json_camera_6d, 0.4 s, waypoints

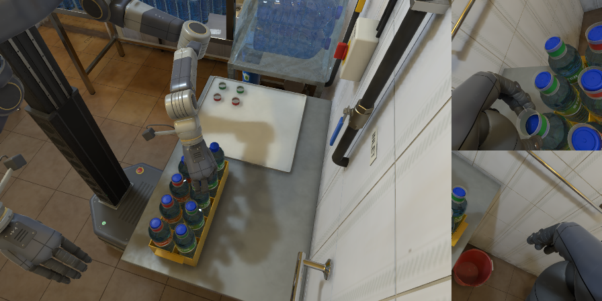R -342 209 631, 1 56 83, 92 33 -23, 96, tips 15 -12 123, 21 106 124, 4 106 125, -13 107 122, -28 104 102. L -81 92 869, 1 56 83, -38 -76 52, 29, tips 14 -25 124, 23 -70 125, 6 -69 125, -10 -42 58, -22 -41 52. Base. Camera 995, -1 -56 -83
{"right": {"position": [-0.342, 0.209, 0.631], "rotation": [0.401, -0.761, 0.510, 0.916, 0.330, -0.228], "gripper": 0.096, "thumb": [0.015, -0.012, 0.123], "index": [0.021, 0.106, 0.124], "middle": [0.004, 0.106, 0.125], "ring": [-0.013, 0.107, 0.122], "little": [-0.028, 0.104, 0.102]}, "left": {"position": [-0.081, 0.092, 0.869], "rotation": [-0.923, 0.320, -0.211, -0.384, -0.762, 0.522], "gripper": 0.029, "thumb": [0.014, -0.025, 0.124], "index": [0.023, -0.070, 0.125], "middle": [0.006, -0.069, 0.125], "ring": [-0.010, -0.042, 0.058], "little": [-0.022, -0.041, 0.052]}, "base": [0.000, 0.000, 0.000]}

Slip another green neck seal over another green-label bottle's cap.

{"right": {"position": [-0.342, 0.209, 0.631], "rotation": [0.401, -0.760, 0.511, 0.916, 0.330, -0.229], "gripper": 0.096, "thumb": [0.015, -0.012, 0.123], "index": [0.021, 0.106, 0.124], "middle": [0.004, 0.106, 0.125], "ring": [-0.013, 0.107, 0.122], "little": [-0.028, 0.104, 0.102]}, "left": {"position": [-0.081, 0.100, 0.881], "rotation": [-0.923, 0.320, -0.211, -0.384, -0.761, 0.523], "gripper": 0.030, "thumb": [0.015, -0.024, 0.124], "index": [0.023, -0.071, 0.125], "middle": [0.006, -0.070, 0.125], "ring": [-0.010, -0.042, 0.058], "little": [-0.022, -0.040, 0.053]}, "base": [0.000, 0.000, 0.000]}
